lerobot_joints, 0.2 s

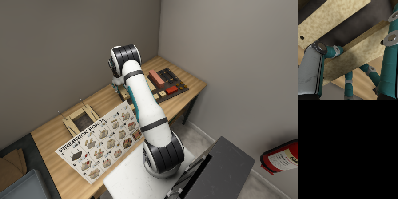R joints 20 58 74 0 48 -98, 669 -218 89, 0 0 -100, 20 98 0, 47, tips 0 -31 145, 111 -37 131, 18 27 145, -18 26 146, -111 -37 131. Torso joints 781. Base. Camera -3 132 900, 43 -43 -80, -70 -71 0
{"j1.pos": 19.7, "j2.pos": 57.7, "j3.pos": 74.4, "j4.pos": -0.1, "j5.pos": 48.0, "j6.pos": -97.8, "grip.pos": 30, "thumb_x.pos": 0.0, "thumb_y.pos": -30.9, "thumb_z.pos": 145.4, "index_x.pos": 110.6, "index_y.pos": -36.8, "index_z.pos": 131.0, "middle_x.pos": 17.9, "middle_y.pos": 26.5, "middle_z.pos": 145.3, "ring_x.pos": -17.5, "ring_y.pos": 26.5, "ring_z.pos": 145.6, "little_x.pos": -110.8, "little_y.pos": -37.1, "little_z.pos": 130.8, "t1.pos": 781.1, "forward.pos": 0.0, "left.pos": 0.0, "turn_left.pos": 0.0}

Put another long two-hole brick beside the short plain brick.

{"j1.pos": 16.6, "j2.pos": 52.8, "j3.pos": 77.1, "j4.pos": -0.1, "j5.pos": 50.2, "j6.pos": -104.5, "grip.pos": 20, "thumb_x.pos": 0.0, "thumb_y.pos": -0.7, "thumb_z.pos": 127.5, "index_x.pos": 113.4, "index_y.pos": -37.7, "index_z.pos": 127.8, "middle_x.pos": 4.7, "middle_y.pos": 1.8, "middle_z.pos": 131.3, "ring_x.pos": -3.5, "ring_y.pos": 0.7, "ring_z.pos": 130.6, "little_x.pos": -111.0, "little_y.pos": -37.3, "little_z.pos": 130.8, "t1.pos": 781.1, "forward.pos": -0.2, "left.pos": 0.1, "turn_left.pos": 0.0}
